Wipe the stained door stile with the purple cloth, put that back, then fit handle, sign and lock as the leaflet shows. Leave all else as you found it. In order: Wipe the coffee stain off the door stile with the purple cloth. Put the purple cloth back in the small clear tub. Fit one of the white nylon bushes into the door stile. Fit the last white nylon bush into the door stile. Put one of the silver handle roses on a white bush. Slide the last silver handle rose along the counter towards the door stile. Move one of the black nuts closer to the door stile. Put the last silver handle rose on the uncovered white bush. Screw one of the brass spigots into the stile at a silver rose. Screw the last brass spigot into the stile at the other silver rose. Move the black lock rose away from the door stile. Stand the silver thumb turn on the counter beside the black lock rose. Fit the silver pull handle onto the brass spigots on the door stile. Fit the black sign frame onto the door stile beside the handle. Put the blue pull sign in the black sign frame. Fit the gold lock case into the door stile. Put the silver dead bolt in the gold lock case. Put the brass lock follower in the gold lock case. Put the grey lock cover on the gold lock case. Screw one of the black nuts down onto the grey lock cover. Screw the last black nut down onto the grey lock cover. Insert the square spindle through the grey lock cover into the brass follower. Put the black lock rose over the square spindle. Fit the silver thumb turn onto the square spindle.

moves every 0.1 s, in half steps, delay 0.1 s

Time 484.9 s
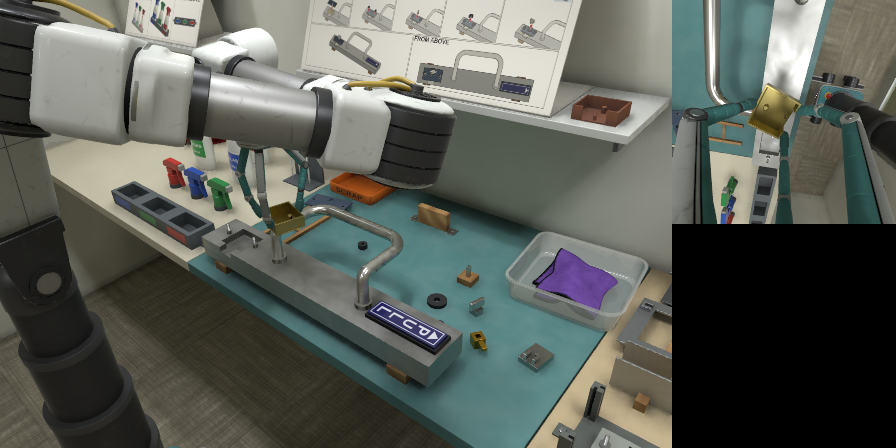C531 R459620465500600500413500450059t500448700i524514700m476514700e513555388

R383500595502462499500
R394516590500464500500
R409538579500470500500
R439562551500480500500
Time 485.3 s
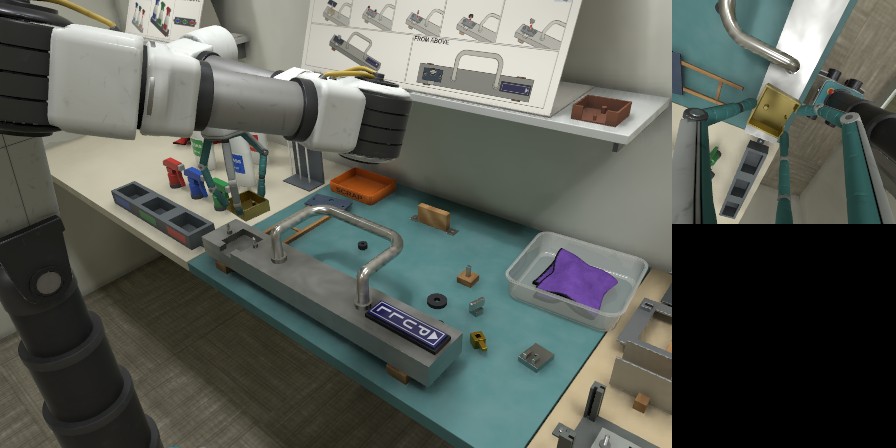C531 R441622480500600499426500433059t500448700i524514700m476514700e505558412

R467574527503490501500
R488564507503496501500
R497544499
R499522498
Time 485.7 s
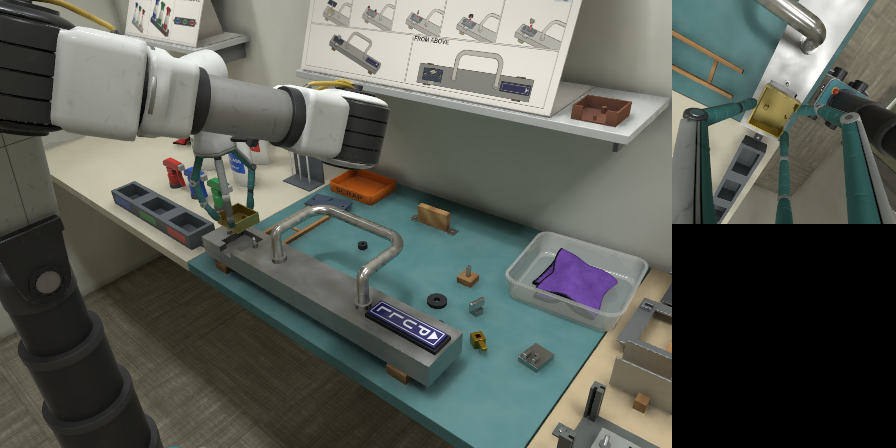C531 R436633485500600500431499428059t500448700i524514700m476514700e498564419

hold
hold
R496498500
hold
hold
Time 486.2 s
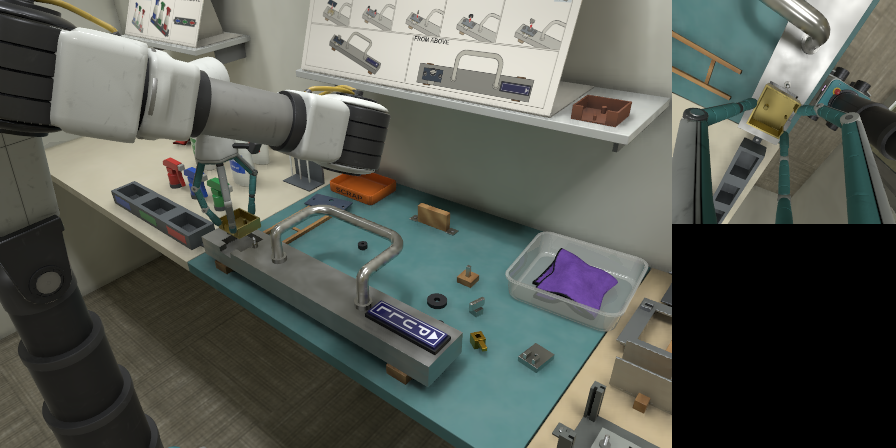C531 R436635485500600500431500428059t500448700i524514700m476514700e498565418

hold
R497498499501500497500
R495498498
R495500498
R496502500
R497510499
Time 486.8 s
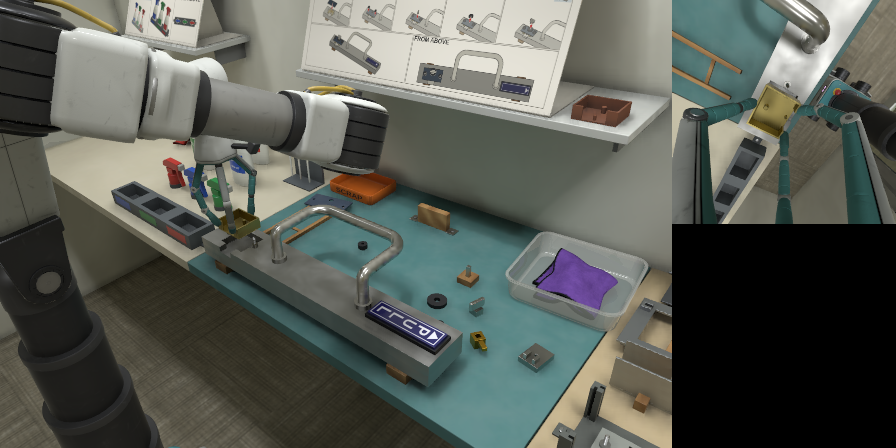C531 R436635485501600500431501428059t500448700i524514700m476514700e498565419

R497518499
R497526499
R497530499
R497530499
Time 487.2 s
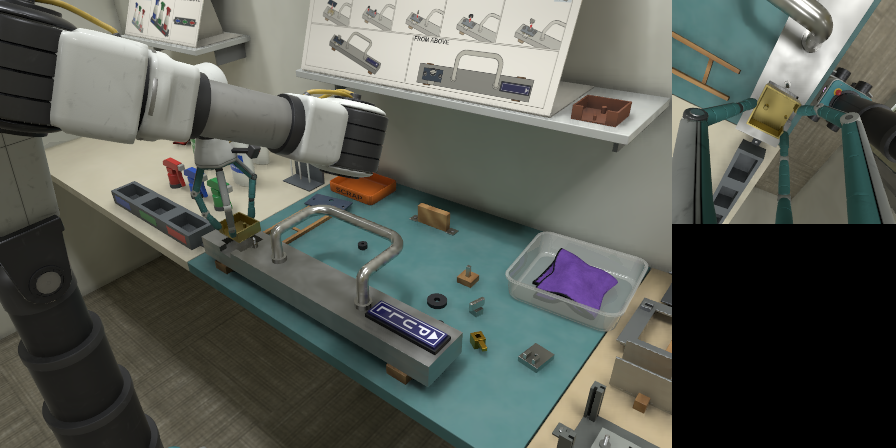C531 R435638485501600500431501428059t500448700i524514700m476514700e497567418

R497530499
R497528499
R497528499
hold
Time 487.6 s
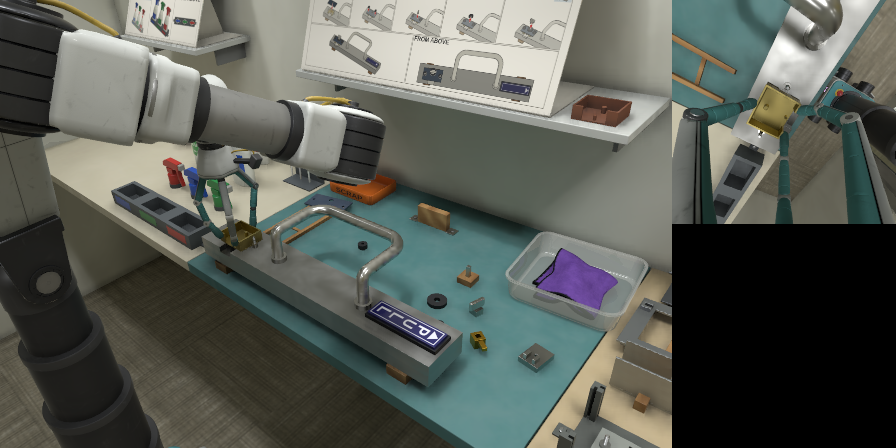C531 R435644485501600500431501428059t500448700i524514700m476514700e497569418

hold
R497500499
hold
hold
hold
